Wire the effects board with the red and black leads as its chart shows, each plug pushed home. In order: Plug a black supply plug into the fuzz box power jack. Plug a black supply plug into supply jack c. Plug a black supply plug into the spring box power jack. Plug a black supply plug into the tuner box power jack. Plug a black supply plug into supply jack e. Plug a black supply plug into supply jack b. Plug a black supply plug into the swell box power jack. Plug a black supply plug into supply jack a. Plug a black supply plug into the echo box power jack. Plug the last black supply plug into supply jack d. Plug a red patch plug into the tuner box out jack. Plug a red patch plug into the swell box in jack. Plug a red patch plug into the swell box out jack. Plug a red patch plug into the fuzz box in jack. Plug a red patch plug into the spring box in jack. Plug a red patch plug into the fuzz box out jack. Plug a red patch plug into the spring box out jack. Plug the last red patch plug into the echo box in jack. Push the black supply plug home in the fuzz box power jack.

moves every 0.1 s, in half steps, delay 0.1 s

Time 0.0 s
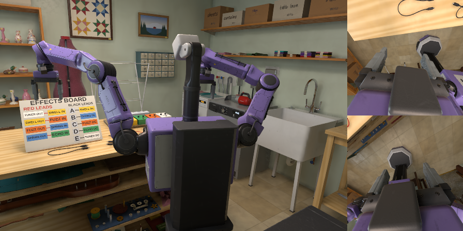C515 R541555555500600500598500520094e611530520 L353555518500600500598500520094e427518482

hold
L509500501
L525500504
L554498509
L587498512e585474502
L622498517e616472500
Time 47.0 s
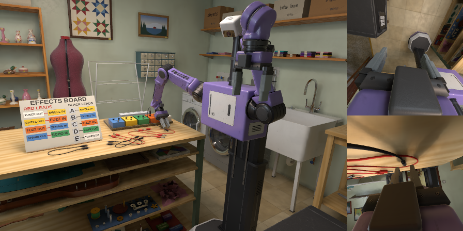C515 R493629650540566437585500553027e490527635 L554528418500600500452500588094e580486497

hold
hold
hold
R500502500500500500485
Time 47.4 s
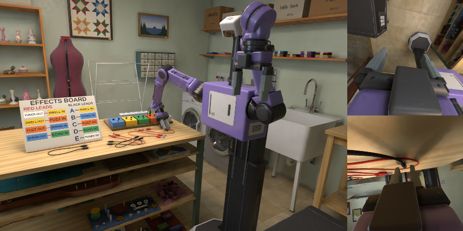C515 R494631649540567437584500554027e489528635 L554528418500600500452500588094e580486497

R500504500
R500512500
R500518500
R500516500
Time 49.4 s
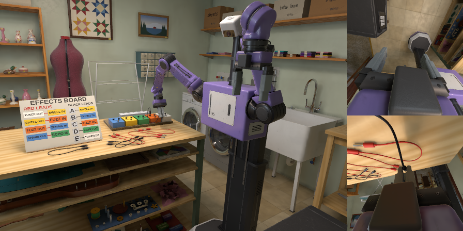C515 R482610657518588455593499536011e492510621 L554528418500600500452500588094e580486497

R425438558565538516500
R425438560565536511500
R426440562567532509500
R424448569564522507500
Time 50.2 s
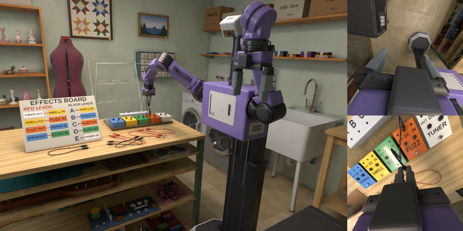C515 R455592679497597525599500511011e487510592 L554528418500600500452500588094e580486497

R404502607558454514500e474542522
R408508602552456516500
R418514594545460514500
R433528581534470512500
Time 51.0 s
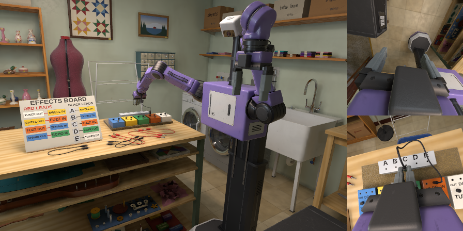C515 R429599708470575559589500546011e480523605 L554528419500600500452500588094e580486497

R491528522
hold
hold
R500502500
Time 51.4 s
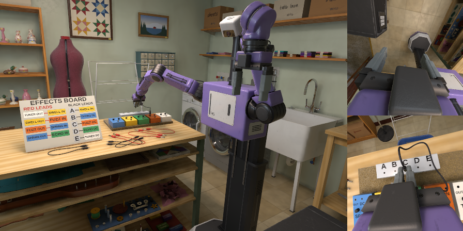C515 R427604711469575559588499547011e479527611 L554528418500600500452500588094e580486497

hold
hold
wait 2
R498510505
R496524508
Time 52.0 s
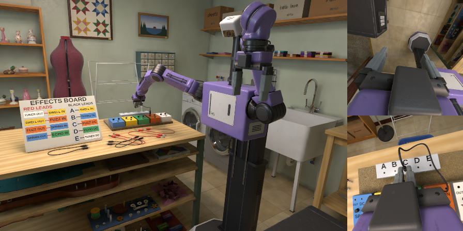C515 R427604711469575559588500547011e479527611 L554528418500600500452500588094e580486497

R494540513
R494550513
R493548511501500502500
R498540505
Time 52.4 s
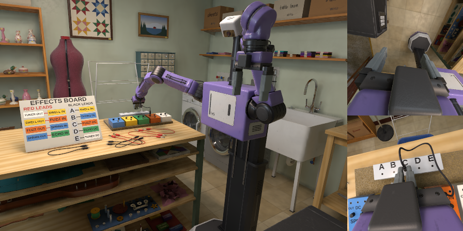C515 R426609713469575559588499547011e478531614 L554528418500600500452500588094e580486497

R500526500e496518506
R501518497e496514501
hold
hold
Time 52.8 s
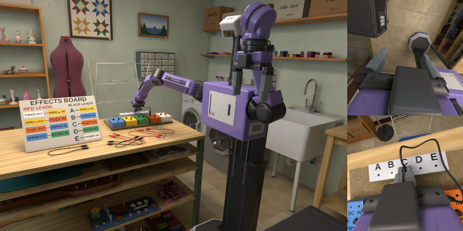C515 R426615714468574559588500547011e477535615 L554528418500600500452500588094e580486497

hold
R500504500497506499500
R500506500497510499500
R501512502499504498500
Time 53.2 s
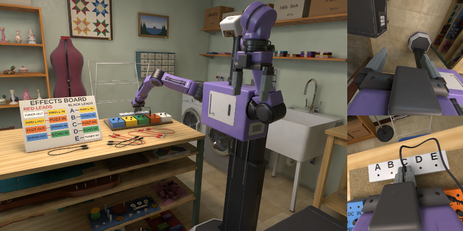C515 R426615714469574560589500546011e477535615 L554528418500600500452500588094e580486497

R499520503499494498500
R499524503498484501500
R499526504497480499500
R499524504496492499500
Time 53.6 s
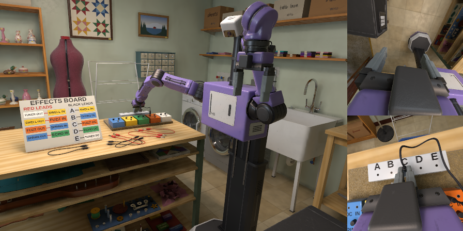C515 R426616714467573560587500549011e477536616 L555528418500600500452500588094e580486497

R499522503495506498500
R500508500497512497500
R499496498
hold
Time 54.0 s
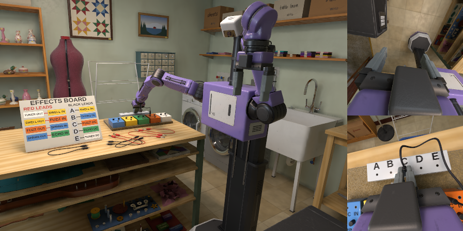C515 R426617714468574560588500547011e478535617 L554528418500600500452500588094e580486497

R500494500
hold
hold
hold
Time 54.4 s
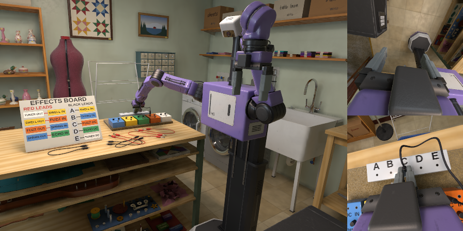C515 R426617714469575559588500547011e477536616 L554528419500600500452500588094e580486497

R500494500501500502510
hold
hold
hold
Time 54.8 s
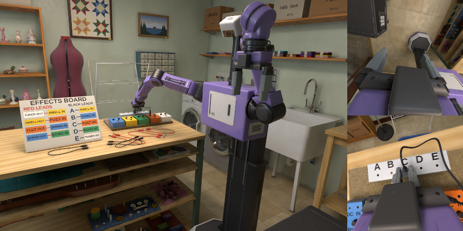C515 R426616714468574559588500547021e477535616 L554528418500600500452500588094e580486497

R501502497
R504494492
R507484485499500498500
R514462472497500499500
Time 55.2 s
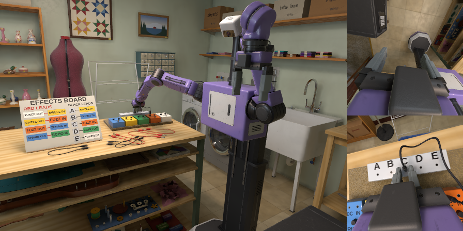C515 R426616713468574559588500547021e477535616 L554528419500600500452500588094e580486497

R522444459494500496500
R526422442487504492500
R530410428477510489500
R528408410468524486500e503464416
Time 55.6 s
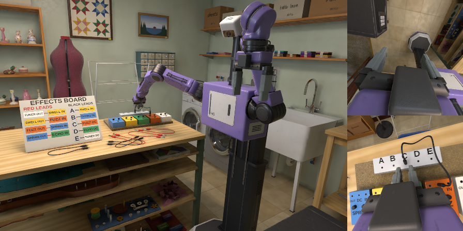C515 R430606706471578556589500546021e479527610 L554528419500600500452500588094e580486497

R527416395461536484503e505474422
R525428381456550483500e505482430
R522438374455560486500e511478445
R517444367454566490500e517470458
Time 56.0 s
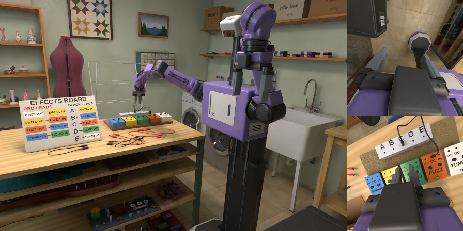C515 R434592688488590541596501527024e480521596 L554528418500600500452500588094e580486497

R514446364456566494503e525460468
R512448363455566499500e531452474
R509446361454566503500e538446476
R507450362455568509500e543444477
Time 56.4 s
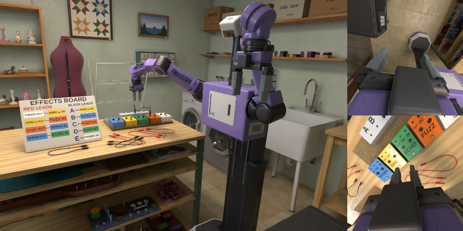C515 R437583665501598518599501488027e484515589 L554528418500600500452500588094e580486497

R503456363456566513503e550444472
R502480366457566517500e550452466
R500508371459566521500e545462459
R498550378462566524500
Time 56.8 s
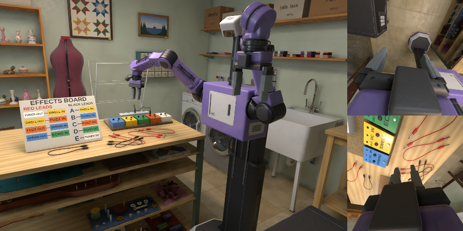C515 R438577643495600494587502451030e492505584 L554528418500600500452500588094e580486497

R494582384463566528500
R493608388468566530500e521496450
R492620393471566533500e516504450
R494624396475566538500e513510451
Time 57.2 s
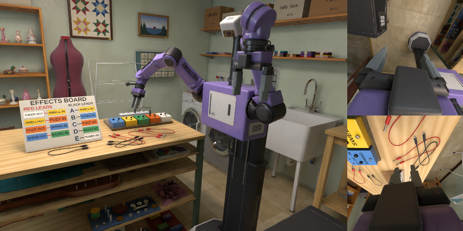C515 R437590623473594479562501422030e498502576 L554528418500600500452500588094e580486497

R495624400480566539500e506516458
R497614412485562537500e499524456
R500600426490556531500e492536452
R503576446494542525500
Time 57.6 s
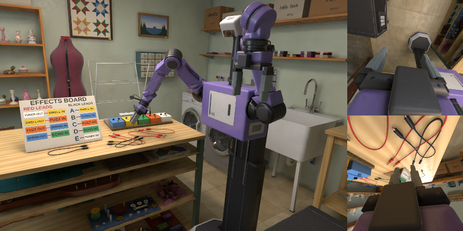C515 R436611606446583484529500404030e499505568 L554528418500600500452500588094e580486497

R504554463498528518500
R504530480499516509500
hold
hold
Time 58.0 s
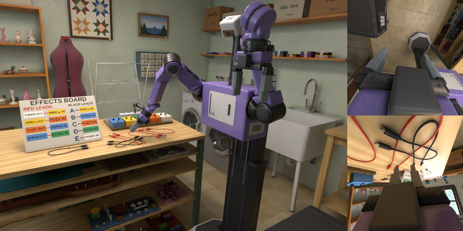C515 R436619600436577492513500401030e498511561 L554528418500600500452500588094e580486497

hold
hold
hold
B504500500
B517500502
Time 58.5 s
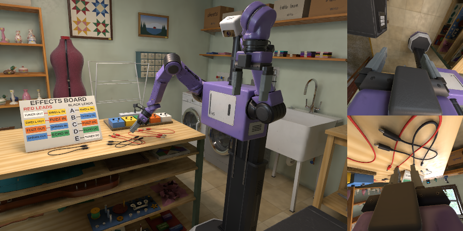C515 R436620600436577492512500401030e498511560 L554528418500600500452500588094e580486497

B533500503
B544500504
R487508494502500499500 B546500504
B538500504
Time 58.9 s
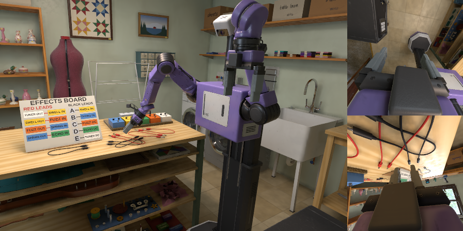C515 R424619592436577491513500401030e488511554 L543528411500600500451500587094e570486491

B523500503
hold
hold
hold
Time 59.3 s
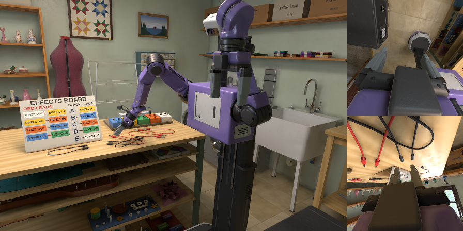C515 R415620586436577492514500401030e478511548 L536528406501600500450500587094e561486486

hold
hold
hold
hold
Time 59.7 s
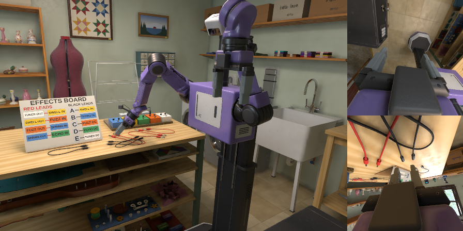C515 R416620586436577491514500401030e479511548 L536528407500600500450500587094e561486486

hold
hold
R500500500
hold
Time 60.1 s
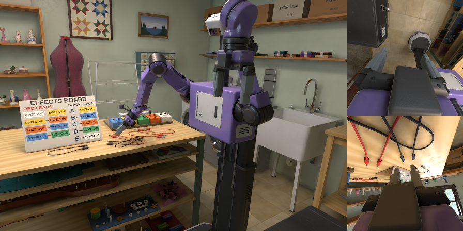C515 R416620587436576491514500401030e479511548 L537527407500600500450500587094e561486486

hold
R494504502
R488512502
R475524502
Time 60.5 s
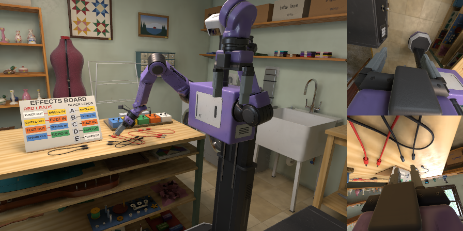C515 R416620587436576491514500401030e478511548 L537528407500600500450500587094e561486486

R463536504
R459546504
R461550505
R472546504
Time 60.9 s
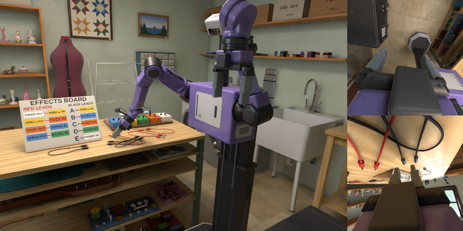C515 R410626587436577491514500401030e473516550 L537528407500600500450500587094e561486486

R482538502e477538502
R489526499e486528496
R493518498
hold
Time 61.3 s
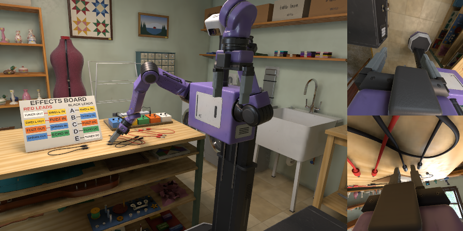C515 R406632587436577491514500401030e469522551 L537528407500600500450500587094e561486486

hold
hold
R501502502
R501504502
hold
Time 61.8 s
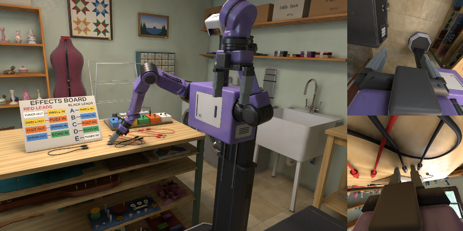C515 R406633587436576491514500401029e468524550 L537528407500600500450500587094e561486486

hold
hold
R501504502499502498470
hold
hold
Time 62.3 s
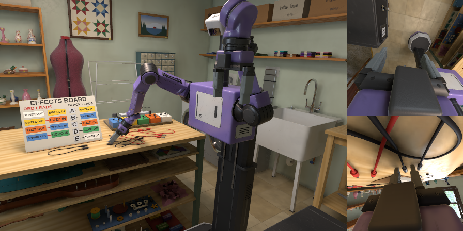C515 R406633587436576492513500401023e468524550 L537528407500600500450500587094e561486486

hold
hold
R501498497
R499488496
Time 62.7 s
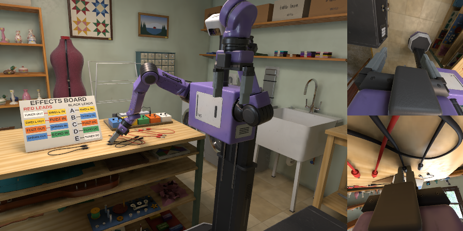C515 R406633588436576492513500401011e468524551 L537528407500600500450500587094e561486486

R492474490500496500500
R481460483500494500500
R462456464501486497500
R443458446501480496500e514476504
